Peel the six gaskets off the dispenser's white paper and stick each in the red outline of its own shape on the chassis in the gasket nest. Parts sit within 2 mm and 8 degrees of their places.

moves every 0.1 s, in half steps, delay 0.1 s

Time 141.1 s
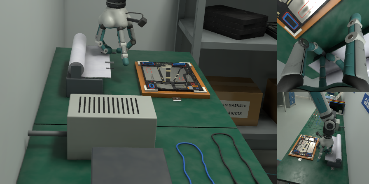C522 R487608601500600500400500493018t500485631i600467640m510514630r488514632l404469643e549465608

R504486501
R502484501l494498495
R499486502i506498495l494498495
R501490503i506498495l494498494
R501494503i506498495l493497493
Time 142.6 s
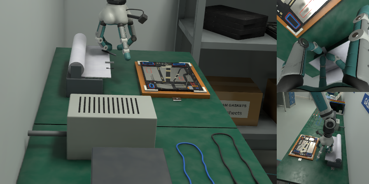C522 R487605600499600500400499493021t500481632i611464631m511515631r489515632l387463629e550462608

R506498500499504510500
R504498499499504510500
R504498501499504510500l498499498
R504498501499504508500
R504500499499504508500
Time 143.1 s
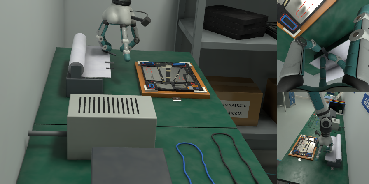C522 R487605600490600499401490497031t500477633i611464631m514519633r486519633l389464631e551459608

R504500499501504511500l499500499
R504500501501504511500
R504500501501504511500
R506500500501504511500
R506500500501504511500
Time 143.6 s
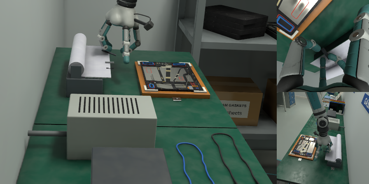C522 R488606600481598500402481500031t500477633i611464631m514519633r486519633l387464629e552457607

R504502499499504510500
R504502501499504510500
R504502501501504511500
R504500499
R504498499499500504500
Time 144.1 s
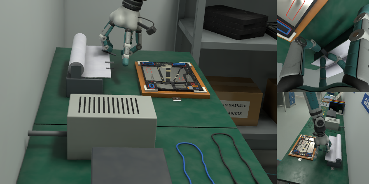C522 R488607599472596501404472504031t500477633i611464631m514519633r486519633l387464629e553456606

R502498501499500502500
hold
hold
hold
R501504503
R499510502
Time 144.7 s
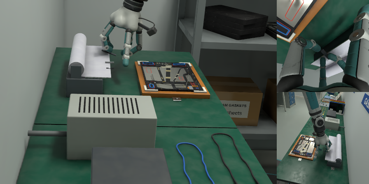C522 R488607599471596501404471504031t500477633i611464631m514519633r486519633l387464629e553456606

R499512502
R499508502
hold
R501500503
hold
hold
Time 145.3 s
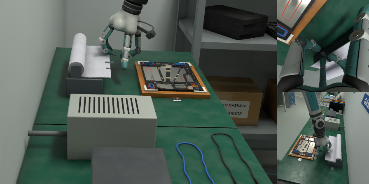C522 R487609599471596501404471504031t500477633i611464631m514518632r486519633l387464629e552459606

Rm500501501
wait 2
Rt500504500i501500499m498498501r502497500
Rt500505500m497497501r503496500
Rt500505500m497496500r503496500
Rt500501499i502499498m499499499r501499499
Rt500502498i500500499m498498498r502498498l503501503
Ri497501502l506502505
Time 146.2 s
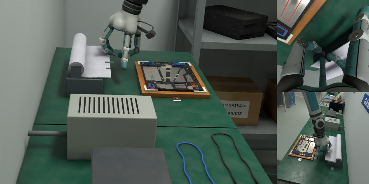C522 R487609599471596501404471504023t500482633i610464632m512515632r487516633l387464629e552459606

Rt500502499i495502504m498498499r503498498
Ri496501503l506502505
Ri498500501l506502505
Rl506502505
Ri501500499l506502504
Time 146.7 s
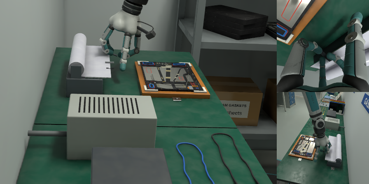C522 R487610599471596501404471504020t500483631i601467639m512514631r488515632l394466636e552459606

Rt500501500r503498499
Ri502500499l499499499
Ri502499499l499499499
Rr502499499
Rr502500499l499500499
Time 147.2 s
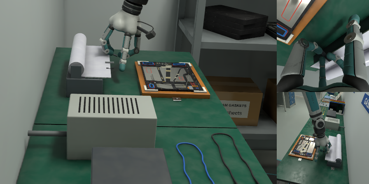C522 R487610599471596501404471504019t500484631i599468641m513513631r488514632l399467639e552459606

Ri501500499
Ri501500499
Rl499500499
hold
hold
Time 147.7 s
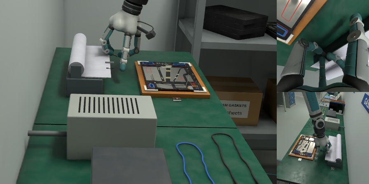C522 R487610599471596501404471504019t500484631i600468640m512513631r488514632l398467637e552459606

hold
R502490501i507498494l490497492
R506484502501502498500
R521478501499508496500i507498494l492497493
R538478500500518494500i508497493
R556480498499534491500
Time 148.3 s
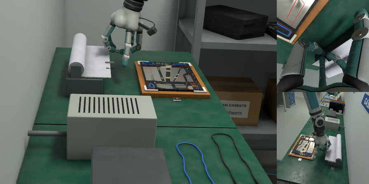C522 R490606599474596502404473508019t500484631i607466634m512513631r488514632l389464630e553456606

R567482495497550491500
R566488491496566488500
R558498486494582487500
R550504483490590486500
R548506482489592488500
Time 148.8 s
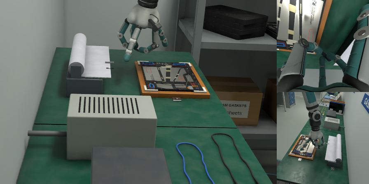C522 R506604597487599510423484561019t500484631i612464629m512513631r488514632l388464629e557450601

R547504484488590492500
R545506486487586494500
R535516489487570496500
R526534492489550496500
R516538497492528499500
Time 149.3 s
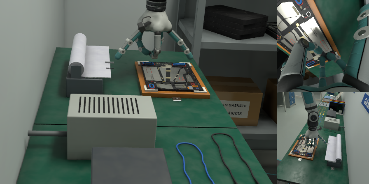C522 R517608592499600503485497599019t500484631i612464629m512513631r488514632l388464629e557450600

R508530501496510501500
R501518503
R501510503498500499500
R501504503
hold
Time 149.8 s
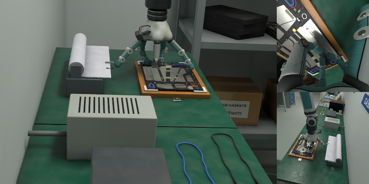C522 R518614592500600500494500600019t500484631i612464629m512513631r488514632l388464629e554456600

hold
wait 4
R494506500
R488514498
R488518498
R492516499
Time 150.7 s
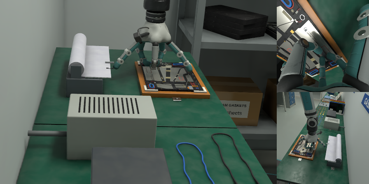C522 R516616592500600500494500600019t500484631i612464629m512513631r488514632l388464629e553458600

R497512501
R501506503
hold
hold
R502500501
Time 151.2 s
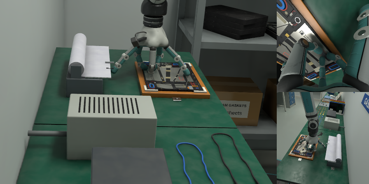C522 R515619591500600500494500600019t500484631i612464629m512513631r488514632l388464629e552461600

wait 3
Rm499500500r501500500
Rm500499500r500499500
Rt500499500m500501500r500501500
Rm501501500r499501500
Rt500498500m501502500r499502500
Rt500498500m502502500
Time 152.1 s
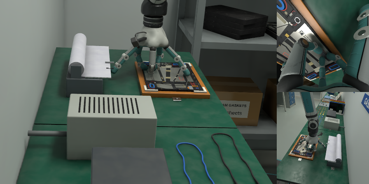C522 R515619591500600500494500600020t500483631i612464629m512513631r487514632l388464629e552461600

Rt500497500m503504501r498504501
Rr497504501
Rm503504502
Rm503503502
Rr498502501
